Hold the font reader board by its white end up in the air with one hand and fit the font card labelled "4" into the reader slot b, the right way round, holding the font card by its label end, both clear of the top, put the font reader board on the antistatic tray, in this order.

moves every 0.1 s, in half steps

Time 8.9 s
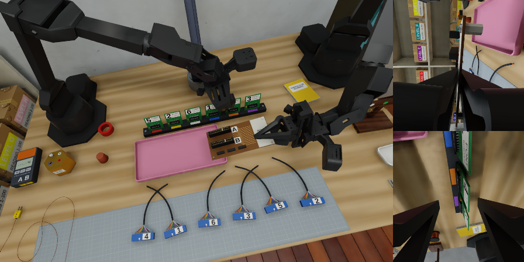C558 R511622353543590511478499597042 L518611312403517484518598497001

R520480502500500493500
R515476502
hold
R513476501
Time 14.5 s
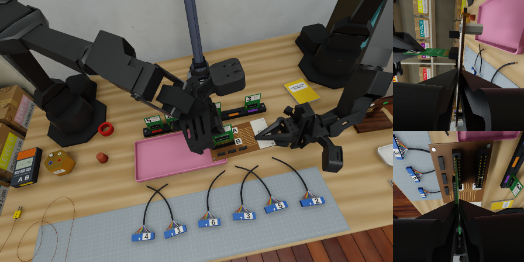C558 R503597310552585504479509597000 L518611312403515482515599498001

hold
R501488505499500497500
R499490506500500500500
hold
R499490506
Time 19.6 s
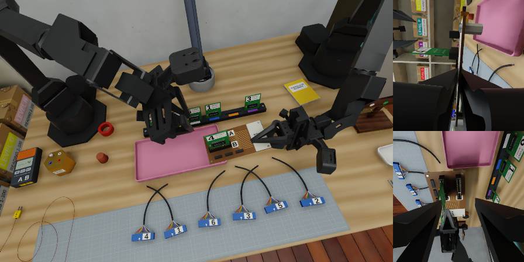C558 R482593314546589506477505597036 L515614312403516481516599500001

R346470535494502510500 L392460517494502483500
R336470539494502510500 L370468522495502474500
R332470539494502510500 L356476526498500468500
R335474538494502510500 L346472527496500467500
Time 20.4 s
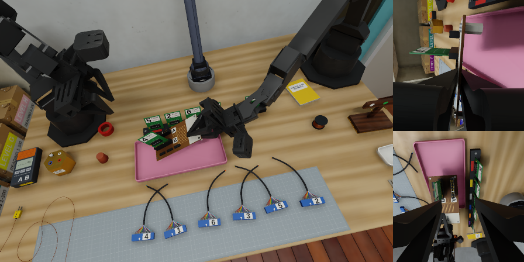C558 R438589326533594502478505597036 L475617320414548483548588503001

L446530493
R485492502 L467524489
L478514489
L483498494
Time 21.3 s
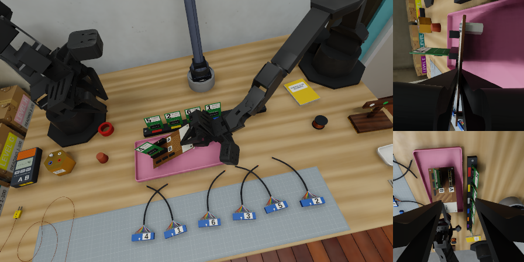C558 R435589326531595502478505597036 L471627319416550482551586502001

L489472498498500503539
hold
hold
hold
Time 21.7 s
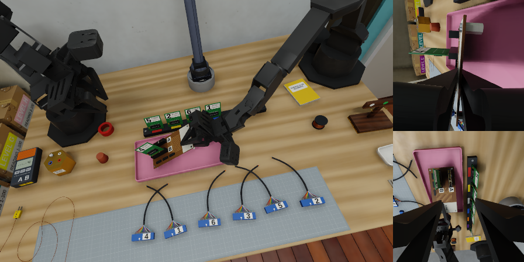C558 R435589326531595502478505597036 L471627319416551482552586503005

R498490499
hold
hold
hold
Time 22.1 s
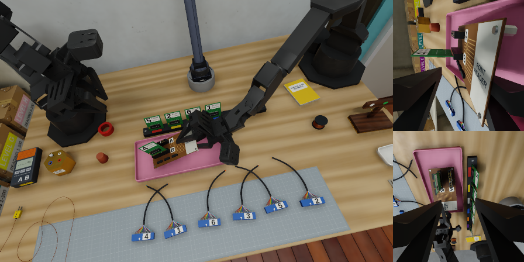C558 R435589326531595502478505597036 L471627319416551482552586503040

hold
hold
L489472498498500503500
L491478499500500493500
L494484499501502479500
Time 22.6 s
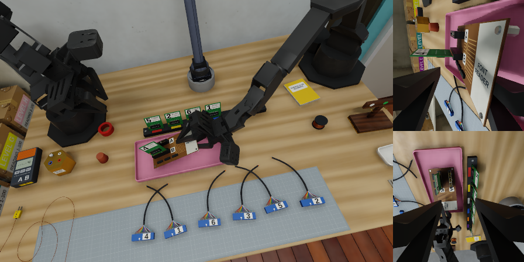C558 R435589326531595502478505597036 L471627319417553482553585505040

L497492501502504466500
L502500504500506458500
L509506505497506454500
L514508504496506456500
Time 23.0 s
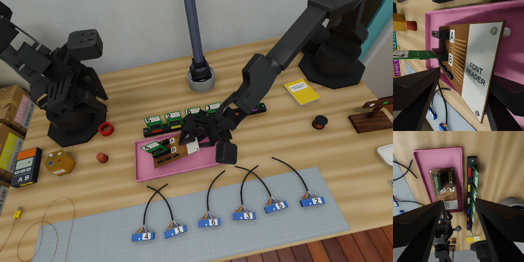C558 R435589326531595502478505597036 L473631320430570486569571511040

L516506500497506463500
L518502497497506470500
L520490491496502484500
L519476488494500494500
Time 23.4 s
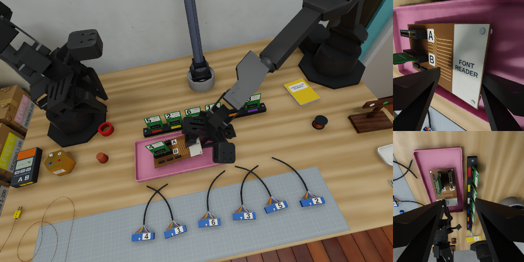C558 R435589326531595502478505597036 L477635321446583488583556510040

L517470487
L523466488
L527452490
L531438495
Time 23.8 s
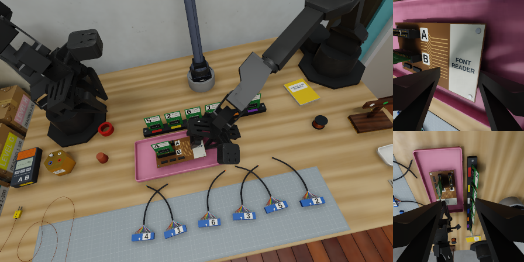C558 R435589326531595502478505597036 L481637321448585488584553509040

L539418500
L549398504
L560374506494498506500
L569358506
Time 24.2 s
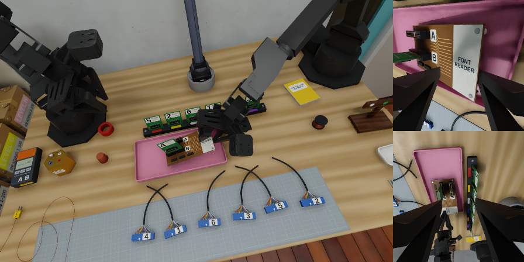C558 R435589326531595502478505597036 L488628323447584488584554509040

L572354504
L571362503
L560382501
L546404502497498505500
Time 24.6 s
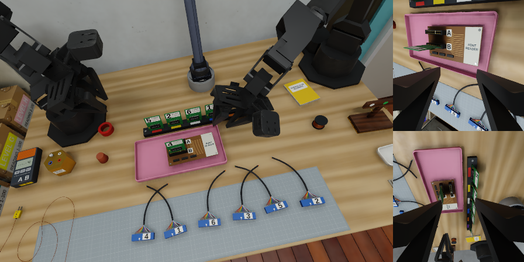C558 R435589326531595502478505597036 L499611324447584487584554509040

L527430502
hold
L507464500
hold
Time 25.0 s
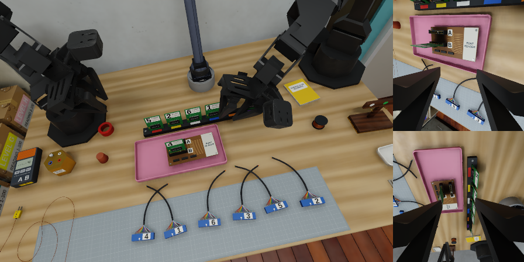C558 R435589326531595502478505597036 L502606325448584488584554510040

hold
hold
hold
hold
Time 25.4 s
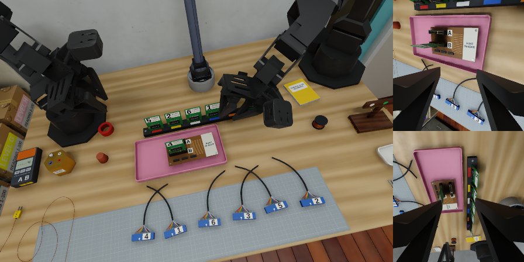C558 R435589326531595502478505597036 L502606325448584488584554510040

hold
hold
hold
hold
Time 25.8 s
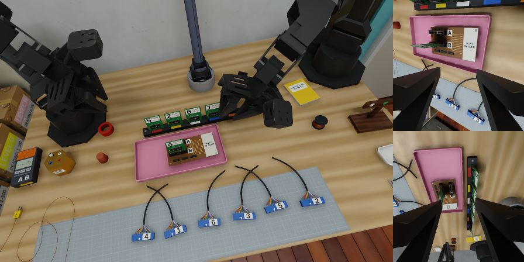C558 R435589326531595502478505597036 L502606325448584488584554510040

done
